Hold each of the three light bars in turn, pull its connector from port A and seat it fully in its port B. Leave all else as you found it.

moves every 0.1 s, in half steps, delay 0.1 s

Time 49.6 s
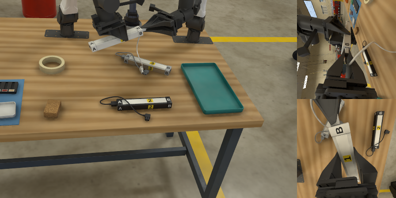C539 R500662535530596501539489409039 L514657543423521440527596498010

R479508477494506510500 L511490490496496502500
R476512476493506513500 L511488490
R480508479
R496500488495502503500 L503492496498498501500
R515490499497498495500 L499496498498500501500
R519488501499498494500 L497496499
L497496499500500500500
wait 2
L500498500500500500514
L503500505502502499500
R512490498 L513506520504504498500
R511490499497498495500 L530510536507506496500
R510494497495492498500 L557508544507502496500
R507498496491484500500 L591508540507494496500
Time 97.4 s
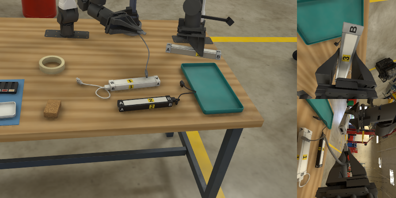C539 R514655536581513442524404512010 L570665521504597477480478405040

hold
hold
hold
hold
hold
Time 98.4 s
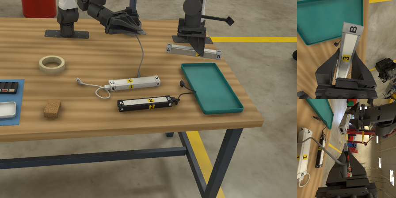C539 R514655536581513442524404512010 L570665522504597477480478405040

L460510582526466561500
L460514609537444573500
L466510629544414574500
L466500633549390567500
L465492618549368549500
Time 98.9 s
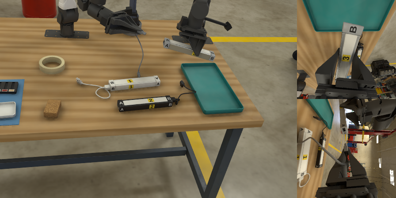C539 R514655536581513442524404512010 L566670535477597491514494401040

L462484599550352535500
L453478579552342522500
L448474564554334517500
L443470550556332516500
L439468539556330516500
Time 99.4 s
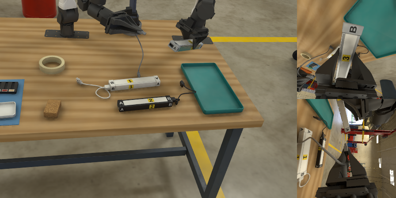C539 R514655536581513442524404512010 L560669547470595494581522445040

L439466526556332516500
L439464512556332516500
L440464498556332516500
L442464488556334516500
R500486509493494499500 L443464478553338515500
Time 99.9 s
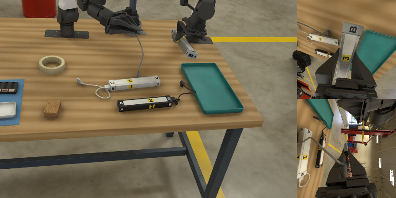C539 R514655536581513442524404512010 L551666548469595494588531536040

R502486512494492501500 L447462472549346515500
R507482521492486502500 L452462469543360513500
R510476528490480503500 L458462468533376512500
R515476537489476506500 L467462472524400508500
R517476541489472506500 L473462478514424506500
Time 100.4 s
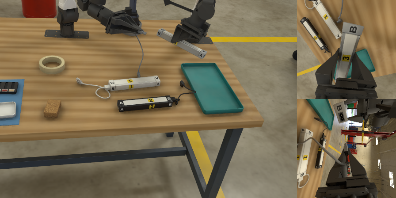C539 R515655538583514446525404514010 L544664543469595494536517592040

R516470539488472504500 L477464487505450502500
R514468535488474502500 L485466492
R513468529 L489468497495484498500
L492468497490494498500
L495468498
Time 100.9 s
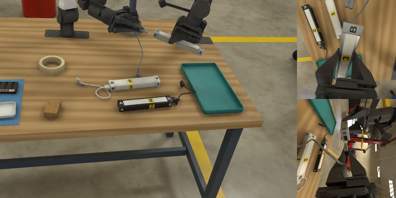C539 R516655542588515454526405519010 L541663541470595495518511598040

L496468500
hold
hold
R506468511
hold
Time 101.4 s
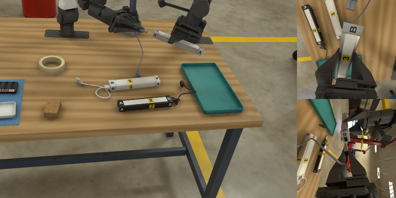C539 R516655542588515455526406519010 L541663542470595495519511598040

hold
R507472510495494496500 L488468499491498505500
R509476509500496496500 L475468504495498512500
R513478511503496494500 L467468506497500515500
R514478513 L462466509
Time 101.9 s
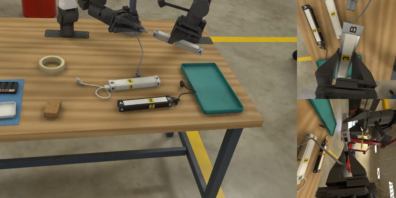C539 R517655542588515455526405519010 L540663542469595495518511598040

R514478513503496494500 L463468508497500515500
R512478510503496494500 L470470507
hold
R508478507
L485474501495500507500
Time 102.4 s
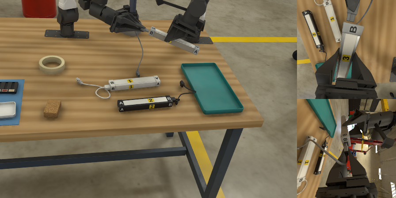C539 R518655543589515457525405517010 L537662543466594496518510598040

hold
R507478505
hold
hold
R506480503 L485474501
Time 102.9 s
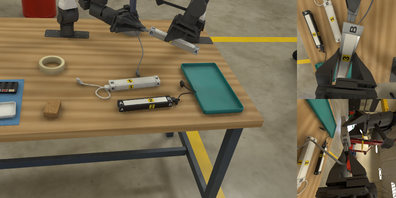C539 R518655544589515457525405517010 L537662543466594496518510598040

R505480502500498496500 L483474502494502506500
hold
R505482502 L483474502
L480470504494502510500
R507486505501498497500 L474464507493504513500
R510488506501496497500 L464458510494506519500
R513488507 L455452513494508523500
R513490507 L455450513
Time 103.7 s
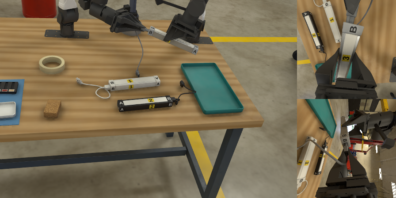C539 R518655544589515457525405517010 L536662543466594497519510598040

L455452513
hold
hold
R513500507503496501500 L439432517491510530500
R515510508504496503500 L422414523487514536500
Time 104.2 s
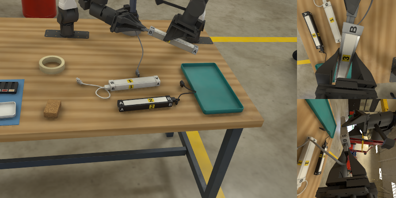C539 R518655544589515457525405517010 L536662543466594497519511598040

R519518510505494504500 L398394534487520548500
R524524515506492506500 L374374544488526558500
R527528517508492507500 L355358556489530569500
R531534520509490509500 L340344569490536580500
R534540525 L326334581493540590500
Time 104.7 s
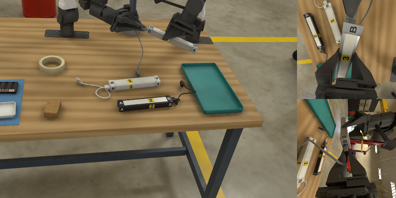C539 R518655544589515457524405518010 L534660544466594496521512597040

R536544529513488511500 L313322592493544599500
R536546530 L307318597495546602500
R537548532 L308316599496548604500
L310316598
R536544533 L315322595495548602500
